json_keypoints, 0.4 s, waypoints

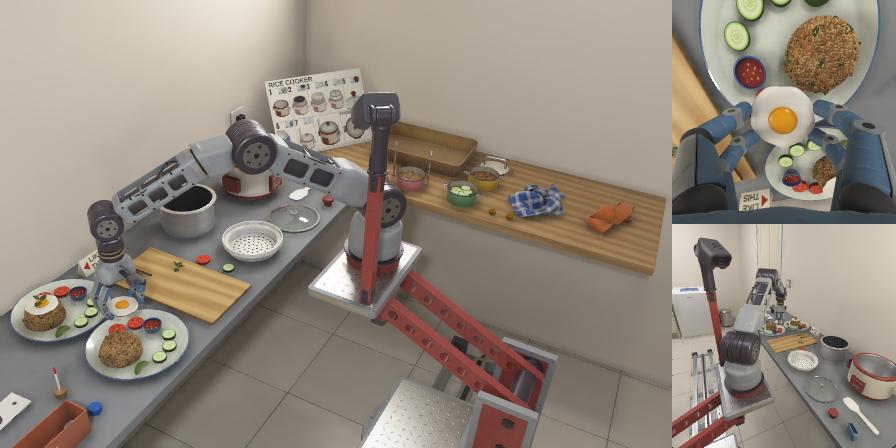R 716 561 95, 0 0 -100, 24 97 0, 67, tips 18 -43 147, 18 40 146, -18 37 146, -18 -38 147. Base. Camera -320 1442 1183, 37 -75 -55, -88 -47 4
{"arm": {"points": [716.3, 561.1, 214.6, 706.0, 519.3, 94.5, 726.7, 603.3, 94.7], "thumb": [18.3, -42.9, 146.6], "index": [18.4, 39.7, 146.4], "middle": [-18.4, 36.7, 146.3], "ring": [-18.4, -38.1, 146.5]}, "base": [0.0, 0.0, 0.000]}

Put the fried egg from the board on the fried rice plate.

{"arm": {"points": [670.2, 623.6, 202.5, 661.4, 589.5, 82.3, 678.5, 659.0, 82.7], "thumb": [18.3, -41.0, 145.8], "index": [18.4, 35.4, 146.0], "middle": [-18.4, 33.6, 145.7], "ring": [-18.4, -33.9, 145.6]}}
